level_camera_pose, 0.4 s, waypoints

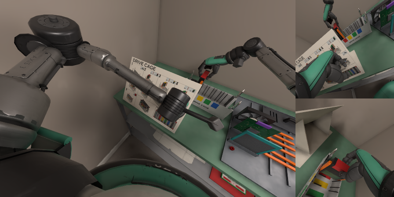R 328 363 473, -1 100 7, -76 -6 65, 20, tips 15 27 125, 24 62 126, 6 63 126, -10 43 56, -22 41 51. L 125 382 217, 0 100 0, -52 0 -86, 8, tips 15 -30 124, 15 -63 125, 6 -44 75, -10 -40 66, -21 -39 59. Base. Head 17 49. Camera 562, -1 77 64, 100 1 0
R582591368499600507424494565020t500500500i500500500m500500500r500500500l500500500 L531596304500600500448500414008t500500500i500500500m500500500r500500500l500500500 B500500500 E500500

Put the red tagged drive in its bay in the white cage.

R582600368499600508424494565005t503528490i497484494m499488494r500499500l501499501 L531595304500600500448500415009t500500501l501500499 E500499
